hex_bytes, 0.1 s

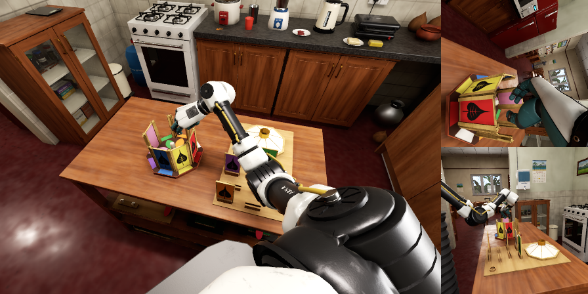R -142 546 545, -34 87 37, -84 -10 -53, 23, tips 15 28 124, 23 65 125, 7 66 125, -10 41 66, -21 39 59. Base. Head -35 50. Camera 1542, 0 77 64, 100 0 0

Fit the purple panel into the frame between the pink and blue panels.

8A279779A7957FD73DC26800800800800800800800800800800800800800800800800800800800800
